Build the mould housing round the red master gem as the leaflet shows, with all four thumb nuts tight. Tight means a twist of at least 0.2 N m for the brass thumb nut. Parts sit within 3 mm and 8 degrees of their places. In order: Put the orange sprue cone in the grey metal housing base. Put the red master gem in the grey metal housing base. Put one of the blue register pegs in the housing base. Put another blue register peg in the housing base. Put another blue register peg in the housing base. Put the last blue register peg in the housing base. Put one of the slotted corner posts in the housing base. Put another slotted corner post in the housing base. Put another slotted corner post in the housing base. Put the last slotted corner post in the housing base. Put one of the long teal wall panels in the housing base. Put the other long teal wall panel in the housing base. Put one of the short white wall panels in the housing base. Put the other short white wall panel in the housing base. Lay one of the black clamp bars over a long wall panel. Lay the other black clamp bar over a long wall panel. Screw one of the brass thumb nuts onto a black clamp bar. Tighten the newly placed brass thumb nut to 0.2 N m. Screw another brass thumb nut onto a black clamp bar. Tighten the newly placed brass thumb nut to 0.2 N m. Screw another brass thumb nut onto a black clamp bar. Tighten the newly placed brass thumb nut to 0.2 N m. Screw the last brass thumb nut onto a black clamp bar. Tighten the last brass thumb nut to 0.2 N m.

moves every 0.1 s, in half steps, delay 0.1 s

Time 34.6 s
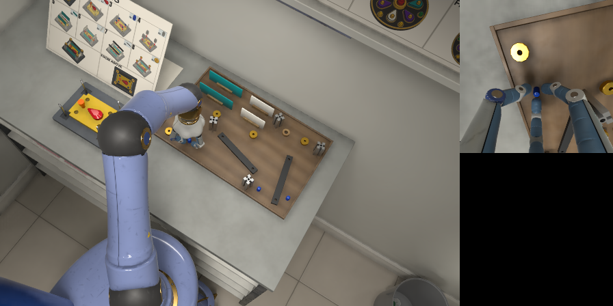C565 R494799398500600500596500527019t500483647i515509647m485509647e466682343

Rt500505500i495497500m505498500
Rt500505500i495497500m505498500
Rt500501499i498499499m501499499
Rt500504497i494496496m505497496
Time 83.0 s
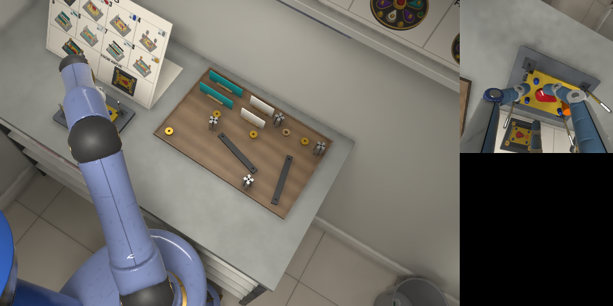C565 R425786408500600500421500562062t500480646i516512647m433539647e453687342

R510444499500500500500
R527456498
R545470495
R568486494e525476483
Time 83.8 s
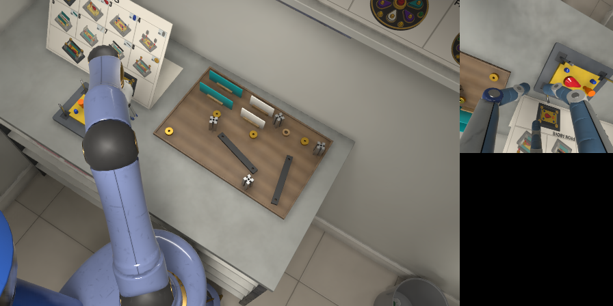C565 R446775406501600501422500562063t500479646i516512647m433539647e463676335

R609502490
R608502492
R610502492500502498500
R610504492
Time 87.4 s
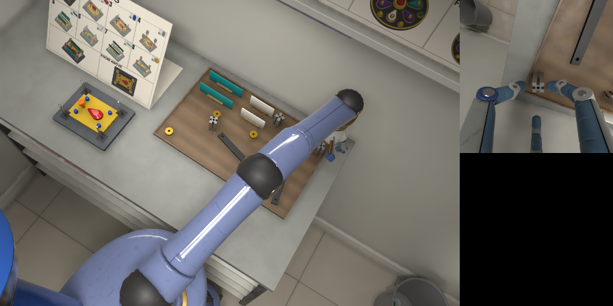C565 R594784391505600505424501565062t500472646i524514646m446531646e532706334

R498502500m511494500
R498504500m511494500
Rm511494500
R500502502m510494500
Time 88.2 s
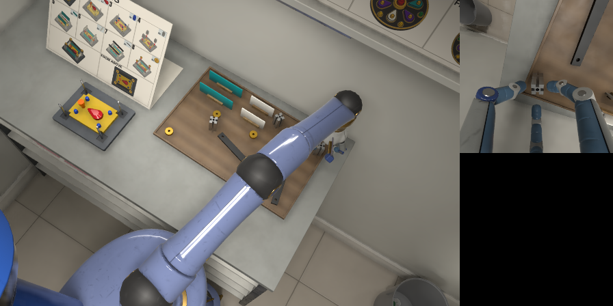C565 R593786391505600504424501565042t500472646i524514646m472516646e532706334

R498504500t500500501i501500500m503498500
R498506500t500501499i499499499m504497499
R500514500t500497501i504502501m503498501
R500522500t500498500
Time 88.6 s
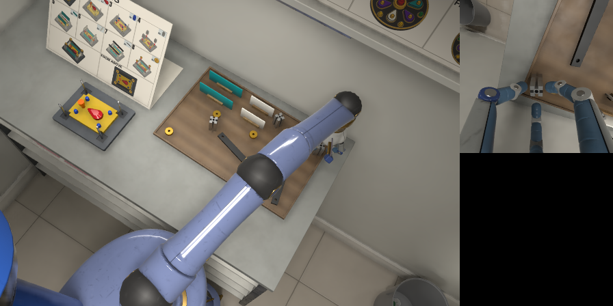C565 R593787391504600504424500565037t500475646i522512646m475514646e533707334

R500524500
R500516500
hold
hold
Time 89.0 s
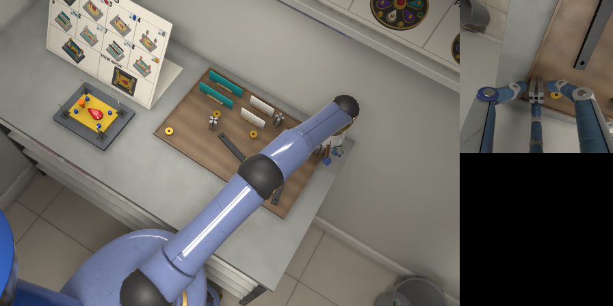C565 R593792391504600504424500565039t500473646i524514646m476514647e533709335

hold
Rt500505500i496498500m505497500
R500500500
R500500500498500500500t500505500i496498500m505497500
Rt500505500i496498500m505497499
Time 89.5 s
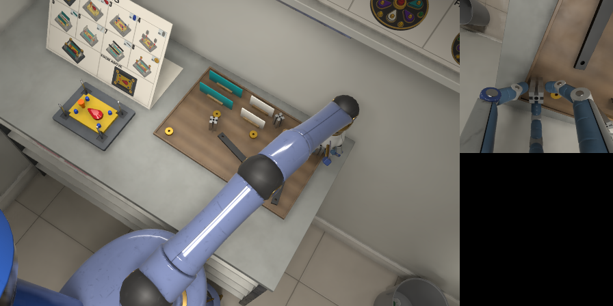C565 R593792391504600504424500565032t500476646i522512646m479512647e533709335

Rt500505500i496498500m505497499
Rt500502500i496498500m501500500
Rt500503499i496497498m505498498
R500496500t500508496i490494494m511494494
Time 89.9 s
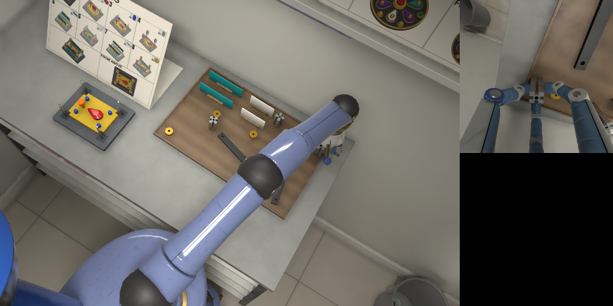C565 R593792391504600504424501565026t500479647i519511647m482510647e533709335

R500482500t500513494i484490491m517491491
R498464500
R490456501t500512494
R478456501m513492493
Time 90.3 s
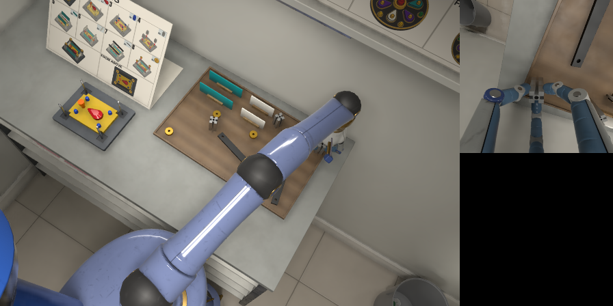C565 R593787391504600504424501565022t500481646i518511646m485509645e533708335

R462464500500502500500
R445474500500504500500
R427484501500504502500
R411488503500504502500
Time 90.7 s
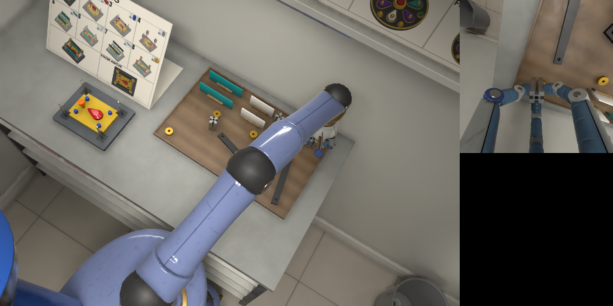C565 R583780392505600504425501567022t500481646i517511646m485509645e527697333

R399488501500504502500e438440497
R393488500498506502500i486489492
R393490502498506502500
R394490503498506502500
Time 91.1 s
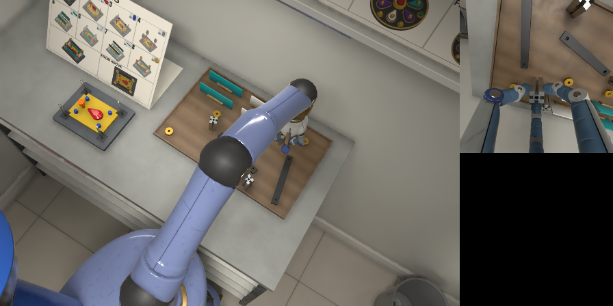C565 R560778392504600504428501570022t500481646i518511646m485509645e513683332

R394488503497508504500
R393488502499508504500
R394490503500506502500
R394490503498506502500
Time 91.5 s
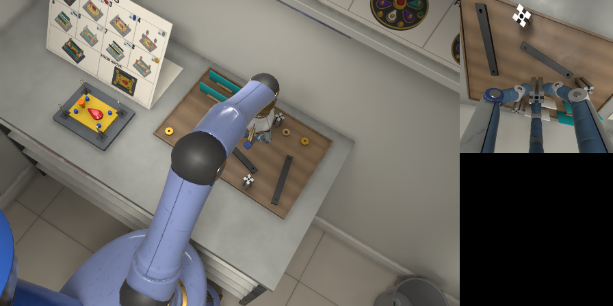C565 R537775393503600503432500574022t500481646i518511646m485509645e501675330

R393490502497508504500
R394490503499508504500
R394488503500508502500
R393488502498508502500
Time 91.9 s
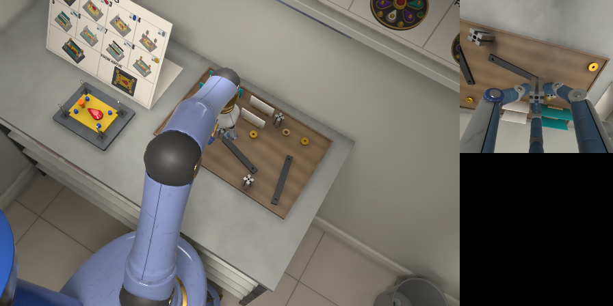C565 R514773394502600503437499577022t500481646i518511646m485509645e490670327

R393490502498508502500i486488492
R394490503500508502500
R395490501500508502500
R394488503498508502500
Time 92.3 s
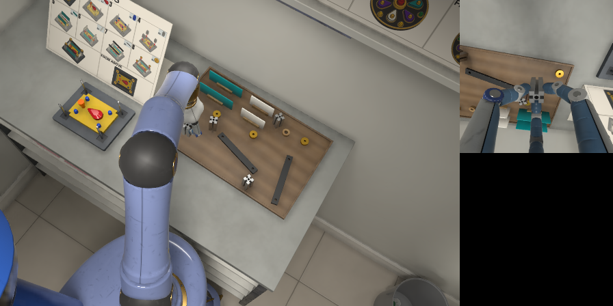C565 R490771395502600502442500581022t500481646i518510646m485509645e481667325

R393488502497508504500m512493494
R394490503499506504500
R394490503500506502500
R394490503500506502500e455508503
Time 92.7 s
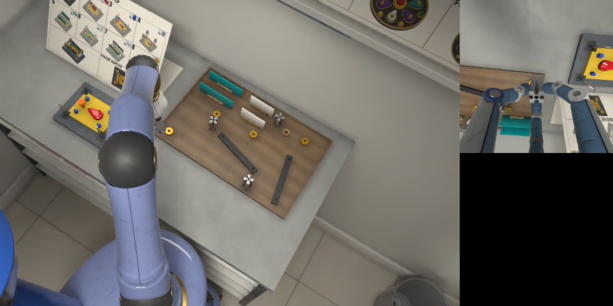C565 R469769396501600501446500584022t500481646i518510646m485509645e472667325

R393490500500506502500
R395490501500506502500
R401490502500504502500
R409492503500504502500
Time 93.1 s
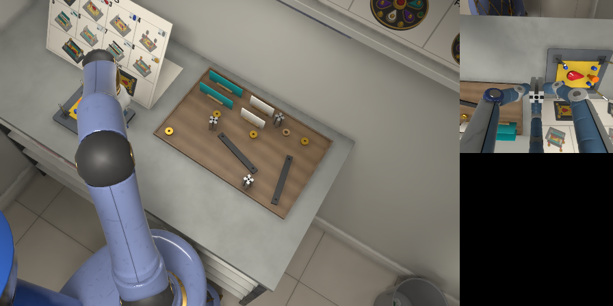C565 R443767397501600501451500587022t500481646i518510646m485509645e463669326

R427496501
R445504500500502502500
R465516501m511492494
R484524500
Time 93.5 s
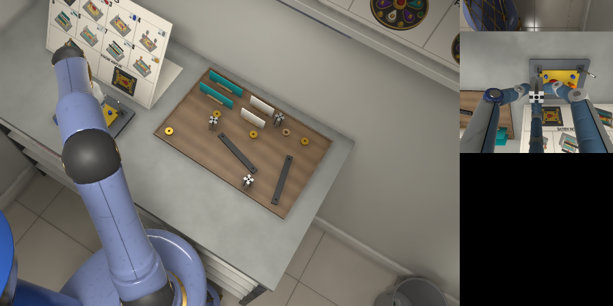C565 R428767398500600500453500588022t500481646i518510646m485509645e456672328

R494516499500500500500
hold
hold
hold
R504504503501500496500
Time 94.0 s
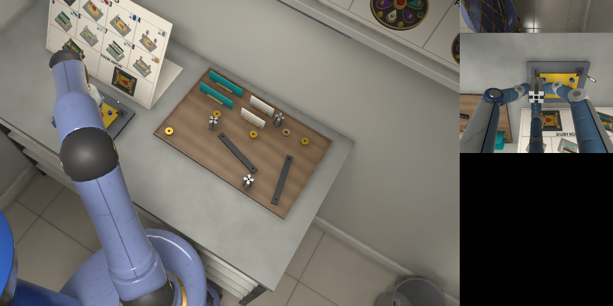C565 R427770398500600500453500588022t500480646i518510646m485508645e454674329

R506510503499498494500t501513494i486488492m510493495
R504512503499498496500
R502512502
R500516500
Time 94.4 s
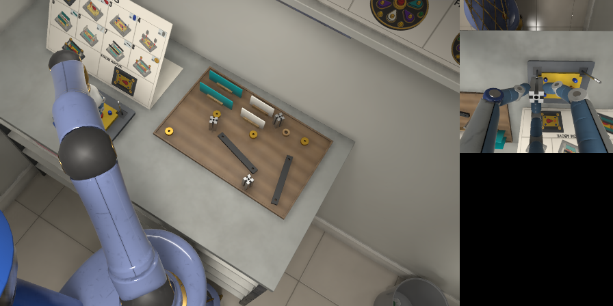C565 R427771398503600499452502588022t500480646i518510646m485508646e453675330

R500524498
R500536500
R500548500
R500550500
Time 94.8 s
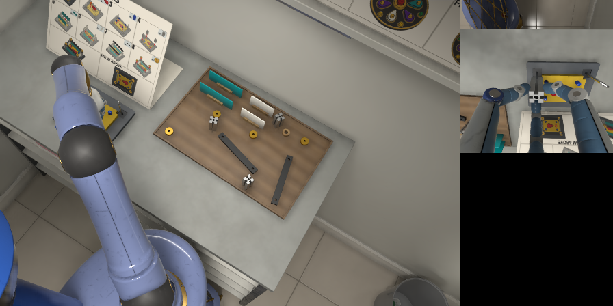C565 R428778398503600499452502588022t500480646i518510646m485508646e452677332

R502546498
R502534500
R500524500
R500518500
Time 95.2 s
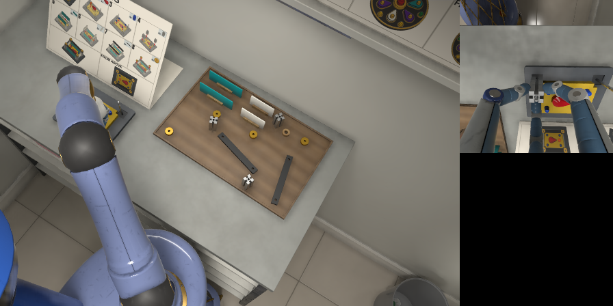C565 R428788398503600499452502588022t500480646i518510646m485508646e451681336

R500516500
R500510498
Rt501514493i486488491m509493495
hold
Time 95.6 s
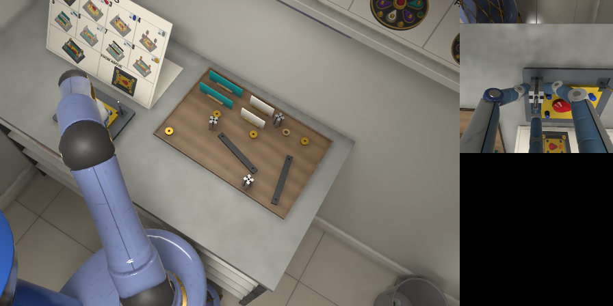C565 R428791398503600499452502588022t500480646i518510646m485508646e451682337

R500502500
Rt501510496i489491494m507495497
Rt500503499i496497498m502498499
Rt500499500i501500500m499500500
Rt500499500i501501500m499501500
Rt500499500i501501500m498501500
Rt500498500i502501500m498501500
R500496500t500495500i505502500m494503500
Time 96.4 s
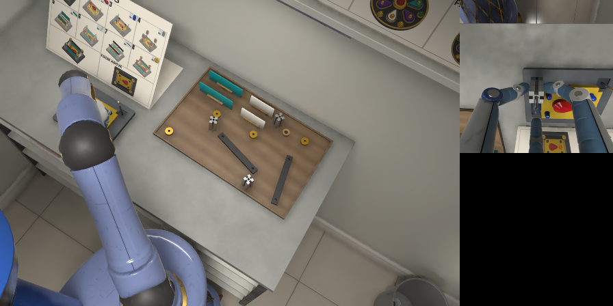C565 R428791398503600499452502588026t500478646i520511646m483509646e451682337

R500480500t500494500i505502500m494504500
R500462500t500496500i503502500
R502448498m497502501
R504442501i500500501
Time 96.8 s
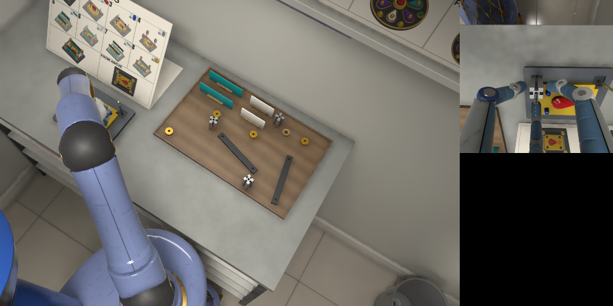C565 R428787398503600500452502588038t500473646i524513646m478513646e451680336

R516446502
R532458505
R549476507
R563492509
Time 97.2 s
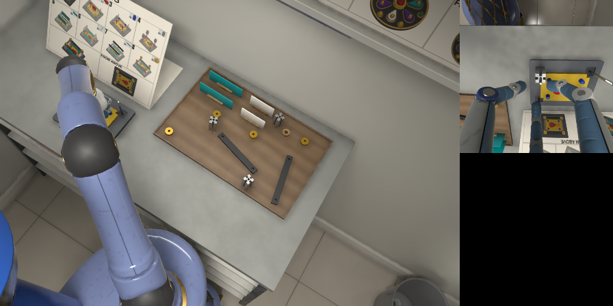C565 R431776399503600500452502588039t500472646i524514647m476514647e455675332

R581500514500502500500
R597502514502502498500
R605504515502502498500
R607504516e536496505
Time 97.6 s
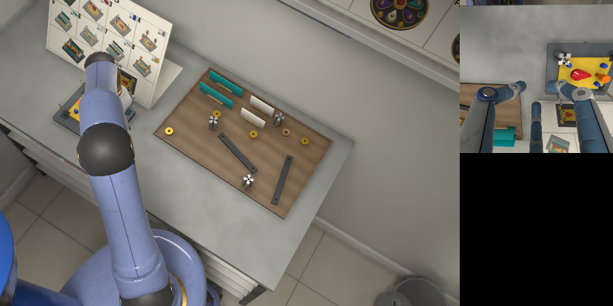C565 R449775401503600500453501588039t500472646i524514647m476514647e462673332

R607504516502502500500e536498505
R605504513
R607504516502502498500
R607504516
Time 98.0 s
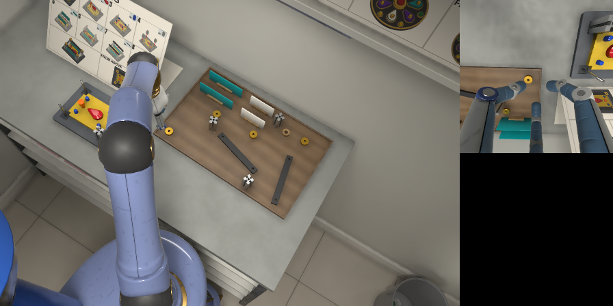C565 R469776404503600501454500589039t500472646i524513647m476514647e471673333

R607504516502502498500
R607504516
R605504515502502500500
R605502515502502500500
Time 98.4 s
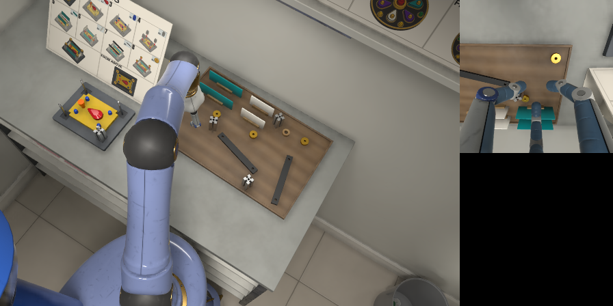C565 R496777407503600502455499589039t500472646i524513647m476514647e482675336

R607504514502502498500
R605504515502502498500
R607504516504502499500
R607504514
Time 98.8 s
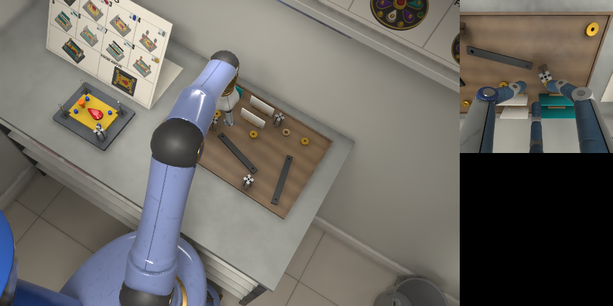C565 R520778410503600503456498590039t500472646i524513647m476514647e493681339

R607504516502502498500
R605504515
R601504515502502498500
R595504512
